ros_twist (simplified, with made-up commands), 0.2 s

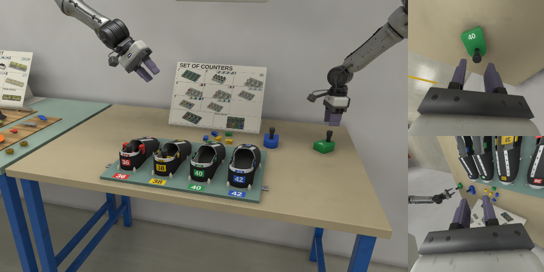R 160 -204 308, 0 70 -71, 0 -71 -70, 27. L -91 421 122, 0 0 -100, -97 -26 0, 37. Base. Camera 1134 217 538, -89 -22 -39, -24 97 2

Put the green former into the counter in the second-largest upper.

right_twist: {linear: {x: 0.000, y: 0.000, z: 0.000}, angular: {x: 0.00, y: 0.00, z: 0.00}}
right_gripper: {position: 0.027}
left_twist: {linear: {x: -0.012, y: 0.001, z: -0.135}, angular: {x: 0.00, y: 0.00, z: 0.00}}
left_gripper: {position: 0.037}
cmd_vel: {linear: {x: 0.000, y: 0.000}, angular: {z: 0.00}}
